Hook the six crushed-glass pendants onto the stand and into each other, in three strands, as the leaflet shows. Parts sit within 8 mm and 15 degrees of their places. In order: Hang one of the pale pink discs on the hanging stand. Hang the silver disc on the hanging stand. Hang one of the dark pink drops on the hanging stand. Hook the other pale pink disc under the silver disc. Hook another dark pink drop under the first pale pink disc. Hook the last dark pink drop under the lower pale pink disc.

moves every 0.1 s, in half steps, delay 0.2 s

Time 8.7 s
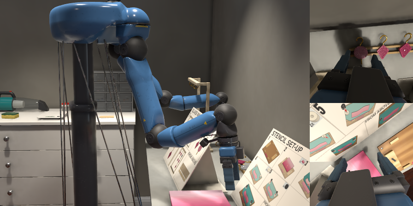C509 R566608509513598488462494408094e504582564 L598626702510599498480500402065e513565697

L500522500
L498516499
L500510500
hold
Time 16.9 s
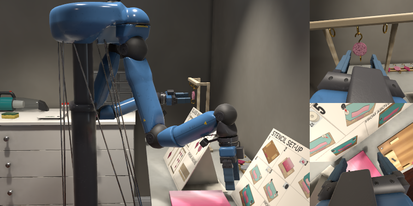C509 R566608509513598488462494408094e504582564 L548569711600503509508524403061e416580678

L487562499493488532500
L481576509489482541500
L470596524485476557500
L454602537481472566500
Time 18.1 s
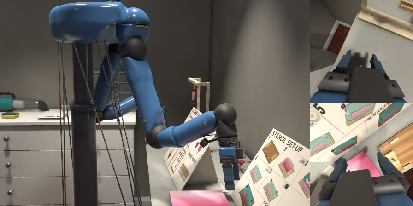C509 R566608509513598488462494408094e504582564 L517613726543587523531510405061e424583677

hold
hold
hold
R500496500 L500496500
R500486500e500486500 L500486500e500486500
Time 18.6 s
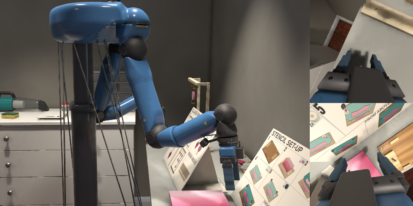C509 R566608509513598488462494408094e504582564 L516614727541588523532510406061e425583676

R500474500e499472502 L502474501e500472500
R500462500e500462500 L502464501e500462500
R499454502e501460498 L500454500e500460500
R500448500e503458497 L498448499e502460501
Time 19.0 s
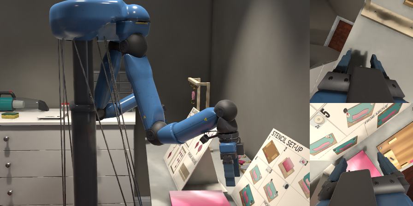C509 R566603509513599488462494408094e504577564 L516609727541588523532510406061e425578676

R500454500e501460498 L500454500e500460500
R500460500e500460500 L500460500e500460500
R500460500e500460500 L500460500e500460500
R500460500e500460500 L500460500e500460500
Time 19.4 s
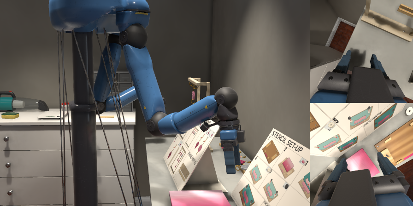C509 R566593509513598488462494408094e504568564 L516598727541588523532510406061e425569677

R498460499e500460500 L500460500e500460500
R498460499e500460500 L500460500e498460499
R500460500e500460500 L500460500e498460499
R500460500e500460500 L500460500e498460499
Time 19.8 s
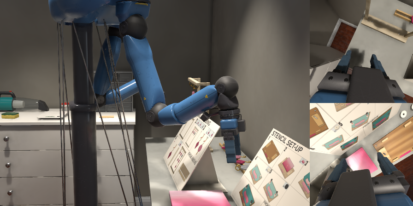C509 R566583509513598488462494408094e504559564 L516589727541588523532510406061e425560677

R500460500e500460500 L500460500e498460499
R500460500e500460500 L500460500e498460499
R499460502e500460500 L500460500e500460500
R499464502e499460502 L500464500e498458499
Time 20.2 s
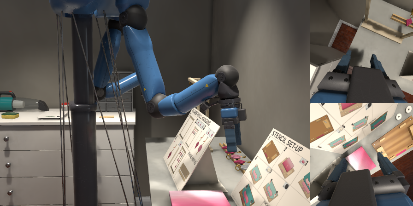C509 R566575509513598488462494408094e504550564 L516580727541588523532510406061e425551677

R500474500e497464503 L500474500e495460496
R500488500e497480503 L500488500e497476497
hold
hold
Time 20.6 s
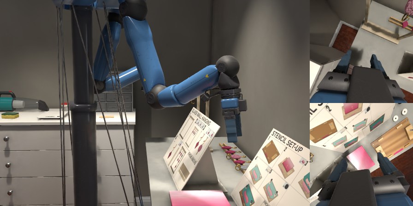C509 R566569509513598488462494408094e504542565 L516575727541588523532510406061e425543676

hold
hold
hold
B500501505
B499503516
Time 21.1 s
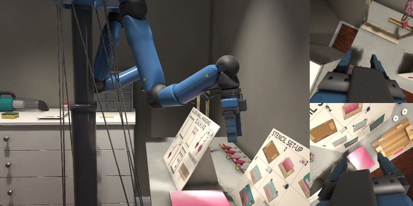C509 R566569509513598488462494408094e504543565 L516575727541588523532510406061e425544676

L499500502 B498506529
B497509542
B497511554
B496513562
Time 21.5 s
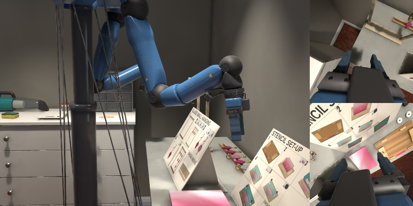C509 R573569518513599489468494405094e508543572 L509574733539588526538510408061e420544677

B495514568
B495515571
B495514572
B495514570
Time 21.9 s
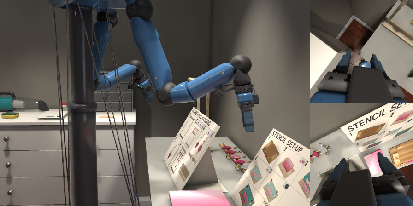C509 R590569551515599492488494401094e516543591 L485575749533588533555510417061e408544676

B495513565
B496511556
B497509546
B498507534
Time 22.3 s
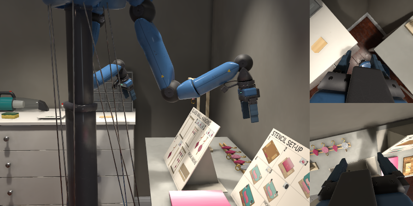C509 R600569588517598495508494401094e520543611 L456575760526588539571509430061e397544672

B499504520
hold
hold
hold
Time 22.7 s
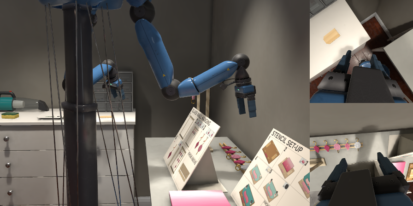C509 R602569604517598497517494402094e520543618 L444575762523588541577509437061e394544670

hold
hold
hold
R501514502501502502500
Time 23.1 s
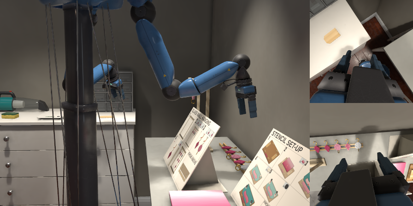C509 R603569603517599497517494402094e520543618 L444575762522588541577510437061e394544670

R504536502501502504488
R504560502501504509500
R507578503502506510472
R508590504501506512500
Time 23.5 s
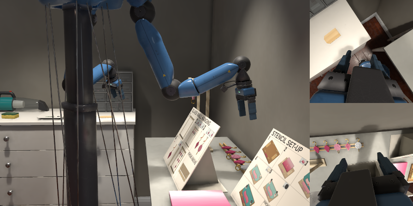C509 R603574604514599497516495401094e520543618 L444575762523588541577510437061e394544670

R507594507501506512479
R505596507502506510500
R505594507502506510500
R500592507502506510500
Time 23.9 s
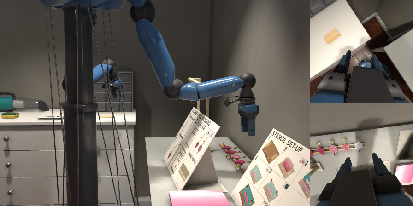C509 R605595605505600498512497401065e523541618 L444575762523588541577510437061e394544670

R499584506501506509500
R498566504500504507500
R498544504501502504500
R498526504
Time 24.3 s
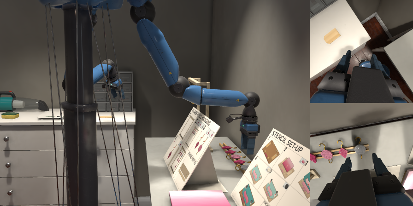C509 R604615606496600499507500400065e530538617 L444575762523588541577510437061e394544670

R497514502500502500500
R500506500
hold
hold
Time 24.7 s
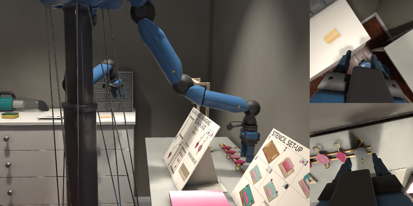C509 R604621607495600500506500400065e532537617 L444575762523588541577510437061e394544670

hold
R500512500
R500526500
R498530501
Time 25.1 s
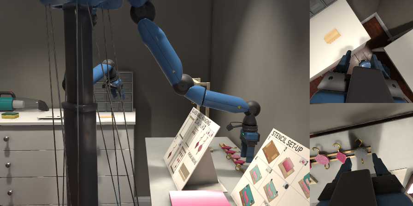C509 R604622607495600500506500400065e533537617 L444575762523588541577510437061e394544670

R498528501
R501526502
R501522502
R500516500
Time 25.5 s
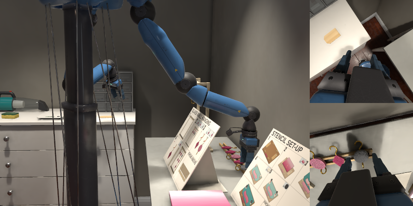C509 R604628607495600500506500400065e536534617 L444575762523588541577510437061e394544670

R500510500
R499504498
hold
hold
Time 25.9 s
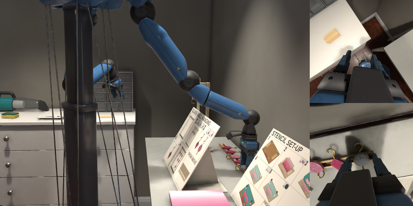C509 R604631607495600500506500400065e538533617 L444575762523588541577510437061e394544670

R500500500500500500478
hold
hold
hold
hold
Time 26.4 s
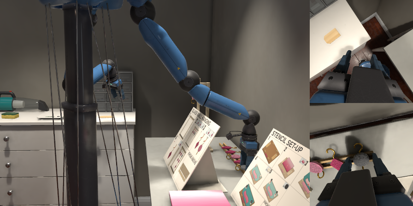C509 R604631607495600499506500400055e539533617 L444575762523588541577510437061e394544670

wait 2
R498500501500500500493
R498500501500500500504
hold
R500500500
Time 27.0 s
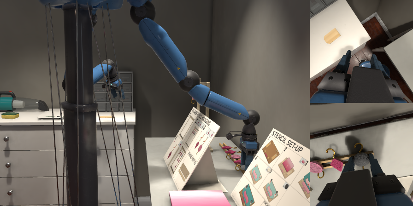C509 R604631607495600499506500400047e538533617 L444575762523588541577510437061e394544670

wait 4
R500480500
R501458502
R498438511499500496500
R496422522499502491500
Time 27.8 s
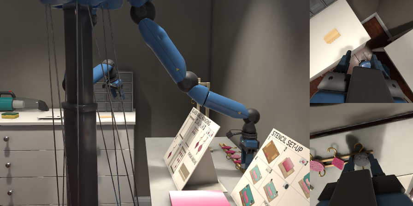C509 R605627607495600499506500400047e535535617 L444575762522588541577510437061e394544670

R491414536498502487500
R485410548499502481500
R478412555498502477500
R474414557497502475500
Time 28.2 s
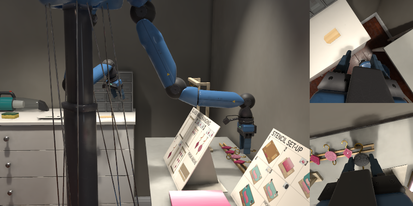C509 R603608615506600498504498400047e519543621 L444575762522588541577510437061e394544670

R470414558498502472500
R466416556498500470500
R460420555497500468500
R454422557499500467500
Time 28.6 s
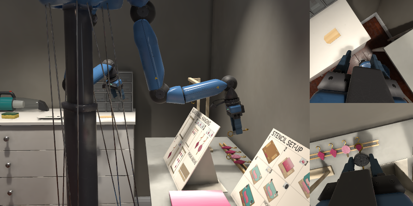C509 R596589627527596496503495400047e501548624 L444575762522588541577510437061e394544670

R452428556499500464500
R449436556499500464500
R447446550501498463500
R446454545502496462500
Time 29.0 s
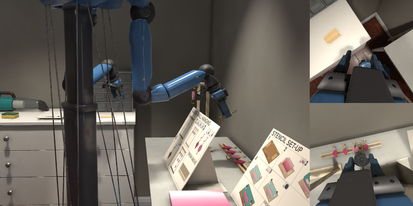C509 R585573639551586495501493400047e482549622 L444575762522588541577510437061e394544670

R448462544502496462500
R448468544502494462500
R450476547503492463500
R454484552506492464500
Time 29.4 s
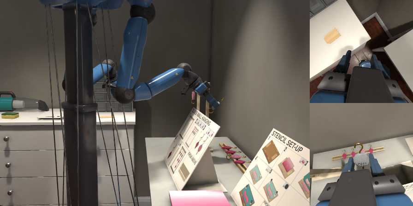C509 R573564649574567498502494400047e464545609 L444575762522588541577510437061e394544670

R460498565506494464500
R465512579503494463500
R466522587503496463500
R467524592503498463500
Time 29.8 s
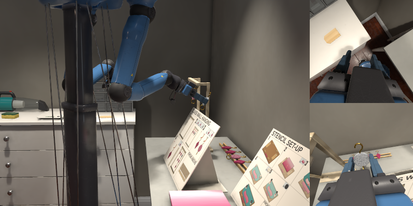C509 R563563663590544504505497400047e468542593 L444574762523588541577510437061e394544670

R463514590505498465500
R460500582506498467500
R466490566504500470500
R474488550502500479500
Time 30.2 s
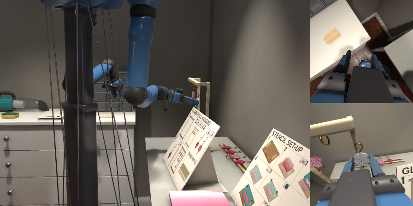C509 R554567682598518506506499400047e483546600 L444575762522588541577510437061e394544670

R483492532502500486500
R492494516501500492500
R497498507
hold
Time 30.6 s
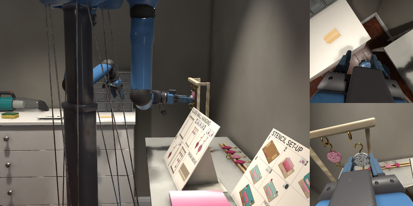C509 R550565690600505506506500400047e486548608 L444575762523588541577510437061e394544670

hold
R504494502507500500500
R507490503517500500500
R511488505524500500500
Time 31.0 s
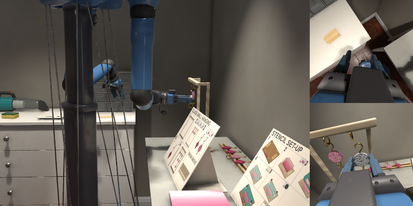C509 R550564690600505506506502400047e486548608 L444575762523588541577510437061e394544670

R513486505527500500500
R516484506529500499500
R515484507529500499500
R517486510526500502500
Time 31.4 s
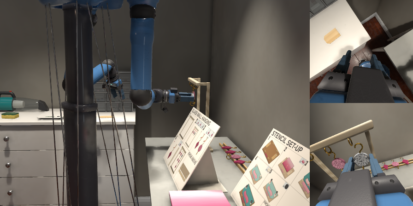C509 R553561692600504507506522403047e485548609 L444575762523588541577510437061e394544670

R519490516520500501500
R512496521507500500500
R503500522496500501500
R499504516488500501500
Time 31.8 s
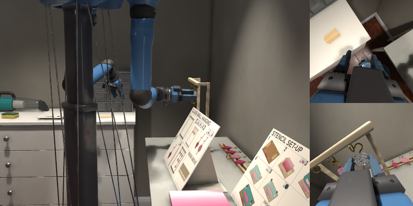C509 R557559695600503507506536407047e485548612 L444575762523588541577510437061e394544670

R498506504484500499500
R499504498484500499500
R500504497483500500500
R500504497483500500500
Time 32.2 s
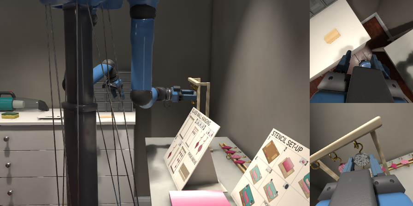C509 R556560697600504507506526404047e485549614 L444575762523588541577510437061e394544670

R501504494484500499500
R501504494484500499500
R499504496483500500500
R499502496484500499500
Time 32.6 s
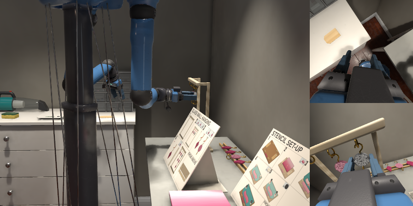C509 R557561696600504507506513401047e485549614 L444575762523588541577510437061e394544670

R501500494486500498500
R501500494487500499500
R499502496490500500500
hold
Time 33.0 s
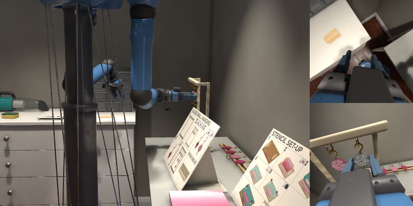C509 R557562695600504506506502400047e485549613 L444575762523588541577510437061e394544670

hold
hold
R500498500500500500514
hold
R500500500
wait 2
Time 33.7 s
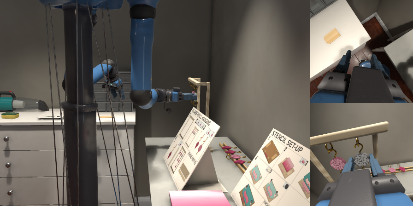C509 R557562695600504506506500400047e485549613 L444575762523588541577510437061e394544670

hold
R492498499
R477498499
R460494496500500503500
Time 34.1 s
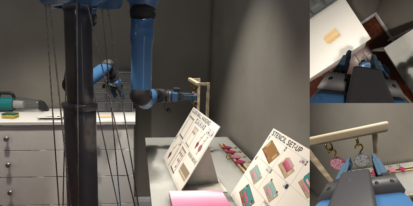C509 R556562695600504506506500400061e485549613 L444575762523588541577510437061e394544670

R443490489
R452490470498500511500
R481492442496502525500
R507496424496502532500
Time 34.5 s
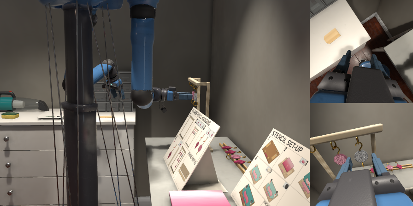C509 R547560693600506506506500400061e487548608 L444575762522588541577510437061e394544670

R520500420495502535500
R525500421497504537500
R529502426497504537500
R534506430495504535497
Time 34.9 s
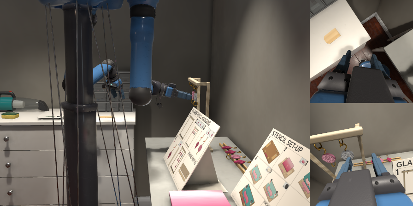C509 R549560676595531504505497400061e482544593 L444575762523588541577510437061e394544670

R537508435497504534497
R541514440497504534500
R545520442497504534500
R549526448498504536500
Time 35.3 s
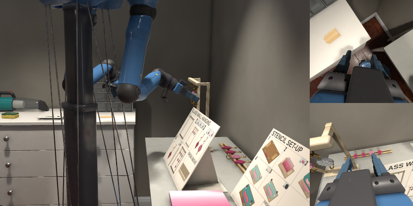C509 R557562661583556500504496400061e467542594 L444575762523588541577510437061e394544670

R554530455498504536500
R556536461498504536500
R559540466498504536500
R560542467499502537500
